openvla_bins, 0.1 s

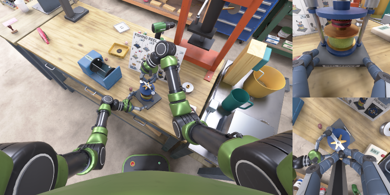R 17 -98 806, 1 46 89, 99 -13 6, 7, tips 0 -12 145, 12 13 147, -12 9 145. L -44 17 970, 68 -31 66, 62 73 -30, 110, tips 0 64 145, 12 -63 147, -12 -62 146. Base. Camera 1802, 0 -46 -89

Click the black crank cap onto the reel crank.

128 129 131 128 127 128 0 128 128 128 128 128 128 128 128 128 128 128 128 128 128 128 221 128 128 128 128 128 128 128 128 128 128 128 128
